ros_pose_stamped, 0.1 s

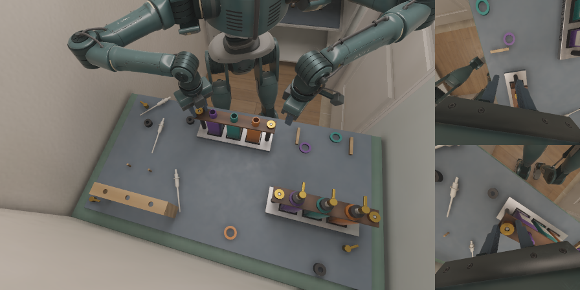R 334 -231 150, 0 1 -100, -37 93 0, 34. L 439 59 179, 0 1 -100, 68 -73 0, 36. Base. Camera 756 -176 783, -40 -2 -91, 16 98 -9
right_pose: {position: {x: 0.3343, y: -0.2313, z: 0.1505}, orientation: {x: -0.187, y: 0.982, z: 0.003, w: 0.001}}
right_gripper: {position: 0.0343}
left_pose: {position: {x: 0.4393, y: 0.0593, z: 0.1793}, orientation: {x: -0.930, y: -0.367, z: -0.002, w: 0.003}}
left_gripper: {position: 0.0360}
base: {forward: 0.0000, left: 0.0000, turn_left: 0.000}

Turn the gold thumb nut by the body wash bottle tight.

right_pose: {position: {x: 0.3344, y: -0.2313, z: 0.1506}, orientation: {x: -0.024, y: 1.000, z: 0.002, w: 0.002}}
right_gripper: {position: 0.0219}
left_pose: {position: {x: 0.4393, y: 0.0592, z: 0.1794}, orientation: {x: -0.930, y: -0.368, z: -0.002, w: 0.002}}
base: {forward: 0.0000, left: 0.0001, turn_left: 0.000}
